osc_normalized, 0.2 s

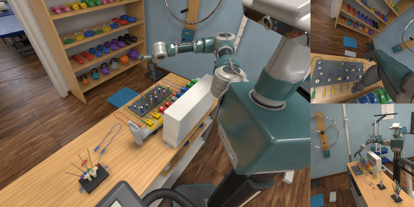R 311 -602 1027, 0 0 -100, 28 -96 0, 96, tips 15 -12 123, 21 106 124, 4 106 125, -13 107 122, -28 104 102. Base. Camera 340 265 1577, -4 -73 -68, -100 6 -1

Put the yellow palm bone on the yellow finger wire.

[-0.076, -0.098, -0.015, 0.006, -0.001, -0.066, -1.00, 0.000, 0.000, 0.000, 0.000, 0.000, 0.000, 0.000, 0.000, 0.000, 0.000, 0.000, 0.000, 0.000, 0.000, 0.000, 0.000, 0.000, 0.000]
